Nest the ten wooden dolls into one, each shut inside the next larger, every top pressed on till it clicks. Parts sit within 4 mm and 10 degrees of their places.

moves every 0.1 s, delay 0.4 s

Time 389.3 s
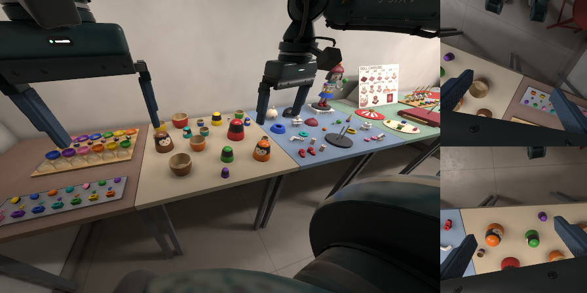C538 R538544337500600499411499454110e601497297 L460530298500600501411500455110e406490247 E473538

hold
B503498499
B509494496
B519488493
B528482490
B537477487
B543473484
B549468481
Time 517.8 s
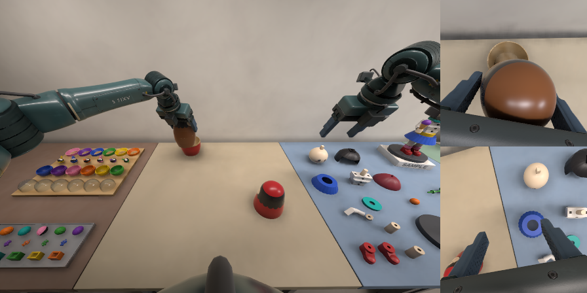C536 R590561349500594534600500501075e626538271 L463573386512588546597500475087e411529302 E500536

L501530510
L500535503
L500535501
L500527500
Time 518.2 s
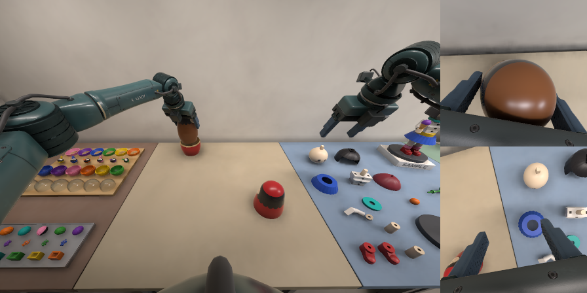C536 R590561349500594534600500501075e626538271 L464577397512588545597499475087e420532306 E500536

L500517499500500500515
L500508499
Le501497500
hold
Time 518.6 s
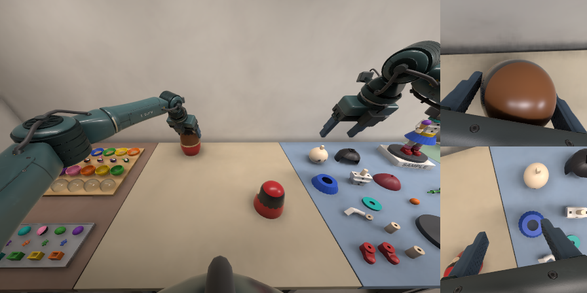C536 R590561349500594534600500501075e626538271 L464592399512588545597500475087e422539307 E500536

hold
hold
hold
hold
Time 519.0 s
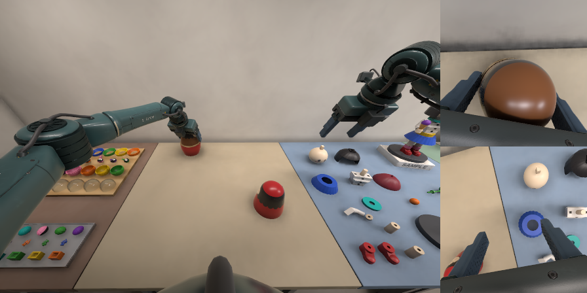C536 R590561349500594534600500501075e626538271 L464595399512588546597499475093e422541308 E500536

L500487500
L501473499500500500508
L504460496501502500500
L508453493501503500500
L515453486502506500500
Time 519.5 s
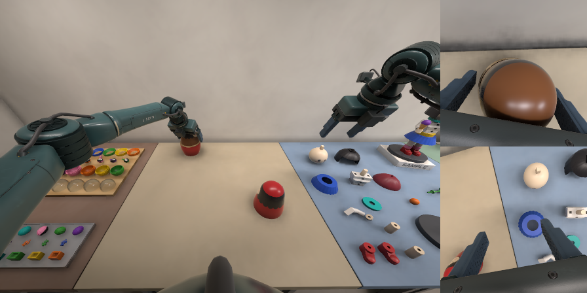C536 R590561349500594534600500501075e626538271 L464595399512588545597500475102e423540307 E500536

L522461480502509499500
L529476473503512498500
L535489468504514498500
L538501464504516498500
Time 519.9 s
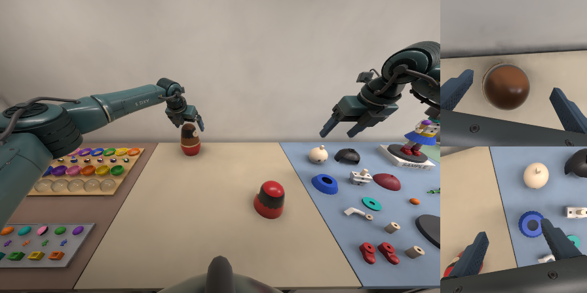C536 R590561349500594534600500501075e626538271 L467577396514588546596500472110e421533307 E500536

L541508461505517497500
L541512460504517496500
L542512459504517496500
L542511460504517496500
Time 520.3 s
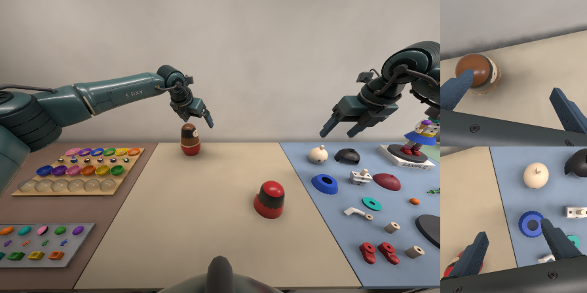C536 R590561349500594534600500501075e626538271 L480568384524585548589500454110e416528304 E500536

L541511460503517496500e502506502
L541512460503517495500e505506503
L539511462503516495500
L533509468502513496500
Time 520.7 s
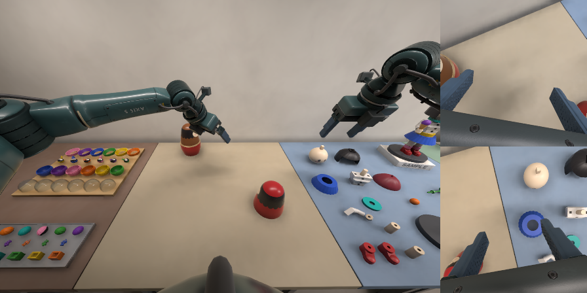C536 R590561349500594534600500501075e626538271 L498572367540580545575501433110e412530303 E500536

L524505476502510497500
L513503487
hold
hold
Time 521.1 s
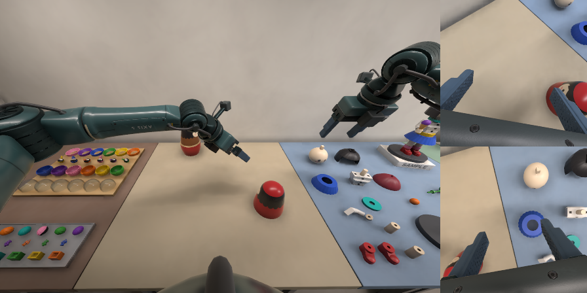C536 R590561349500594534600500501075e626538271 L515577350555575537556500417110e414533304 E500536

hold
hold
hold
L507501492
L515503484
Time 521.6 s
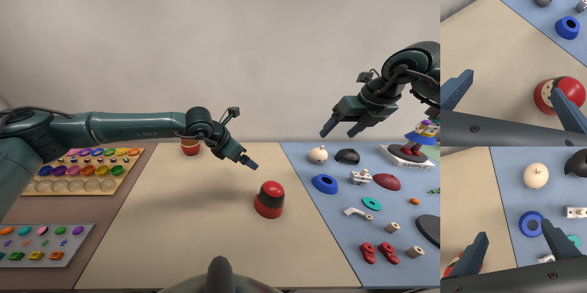C536 R590561349500594534600500501075e626538271 L520578346559573535551500414110e416535305 E500536

L523505477
L526506473
L528507471
L527508472
L524513476
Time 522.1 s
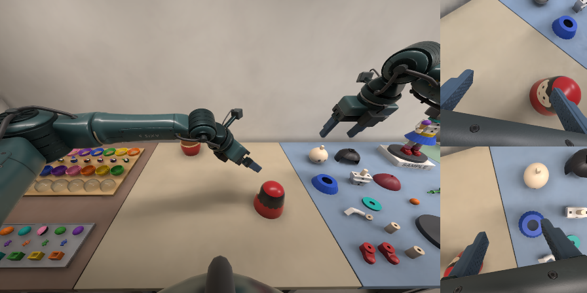C536 R590561349500594534600500501075e626538271 L523579342559573535551500414110e418535306 E500536

L518521481e518510504
L513530486e514516503
Re500499500 L510536490e511522502
L506540494e509527500
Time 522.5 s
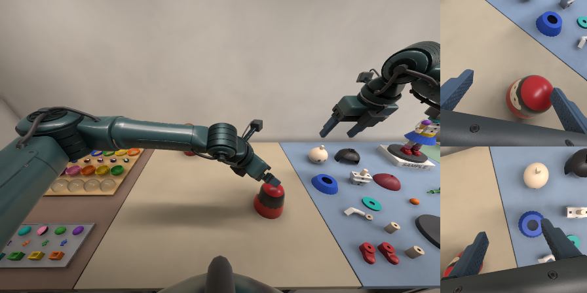C536 R590561349500594534600500501075e626538271 L535582331559573535551500414110e428536309 E500536

L503539497e505526499
L501532498e503522498
L500524499e501514499
L499512500e500508499
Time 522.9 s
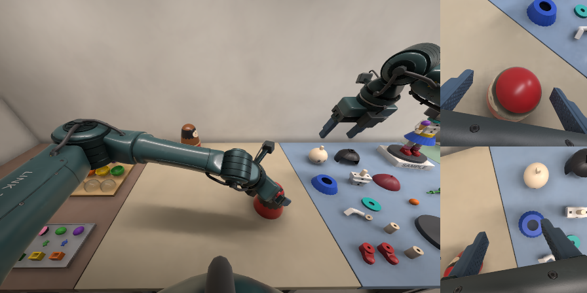C536 R590561349500594534600500501075e626537271 L541594324559573535551500414110e435543310 E500536

Le500502500
L500499501
L500500500500501500475
hold
